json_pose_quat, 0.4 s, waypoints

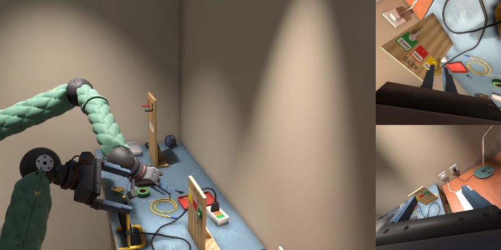R 510 -550 387, 88 -16 -44, -32 -89 -32, 110. L 738 -306 202, 73 -7 -68, -30 86 -41, 19. Base. Camera 236 -1358 863, 46 82 -34, 88 -48 1
{"right": {"position": [0.510, -0.550, 0.387], "rotation": [0.051, -0.818, 0.228, -0.526], "gripper": 0.110}, "left": {"position": [0.738, -0.306, 0.202], "rotation": [0.376, -0.228, 0.888, -0.135], "gripper": 0.019}, "base": [0.000, 0.000, 0.000]}

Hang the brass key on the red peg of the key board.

{"left": {"position": [0.744, -0.348, 0.163], "rotation": [0.431, 0.019, 0.898, -0.085], "gripper": 0.016}}
